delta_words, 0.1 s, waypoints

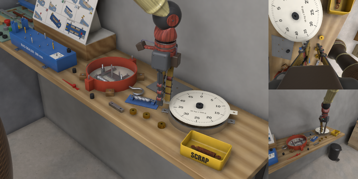R 90 639 932, -1 100 0, -43 -1 -90, 24. Camera 723, 0 55 84, 100 0 0

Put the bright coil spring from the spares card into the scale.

R left 38 away 61 ccw 3
